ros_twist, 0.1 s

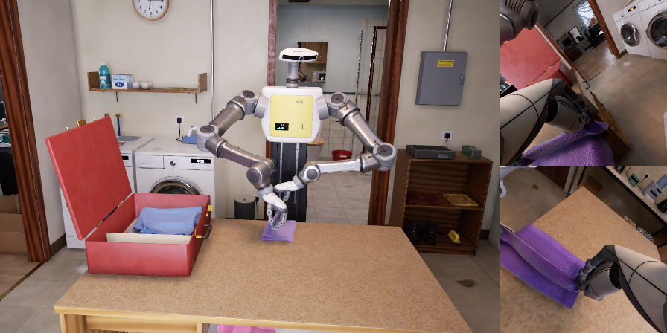R 640 -66 65, -1 -21 -98, 8 97 -21, 0, tips 19 50 132, 26 63 136, 6 61 135, -11 55 132. L 427 -51 64, 0 -20 -98, 1 98 -20, 0, tips 19 -50 132, 27 -56 134, 7 -62 136, -11 -53 131. Base. Camera 2147 -31 729, -96 -8 -27, -9 100 1

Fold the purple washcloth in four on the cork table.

right_twist: {linear: {x: 0.000, y: 0.043, z: -0.033}, angular: {x: -0.21, y: 0.07, z: 0.00}}
right_gripper: {position: 0.000}
right_thumb: {thumb_x: 0.000, thumb_y: 0.000, thumb_z: 0.000}
right_index: {index_x: 0.000, index_y: 0.000, index_z: 0.000}
right_middle: {middle_x: 0.000, middle_y: 0.000, middle_z: 0.000}
right_ring: {ring_x: 0.000, ring_y: 0.000, ring_z: 0.000}
left_twist: {linear: {x: -0.005, y: 0.044, z: -0.027}, angular: {x: -0.19, y: -0.04, z: 0.01}}
left_gripper: {position: 0.000}
left_thumb: {thumb_x: 0.000, thumb_y: 0.000, thumb_z: 0.000}
left_index: {index_x: 0.000, index_y: 0.000, index_z: 0.000}
left_middle: {middle_x: 0.000, middle_y: 0.000, middle_z: 0.000}
left_ring: {ring_x: 0.000, ring_y: 0.000, ring_z: 0.000}
cmd_vel: {linear: {x: 0.000, y: 0.000}, angular: {z: 0.00}}
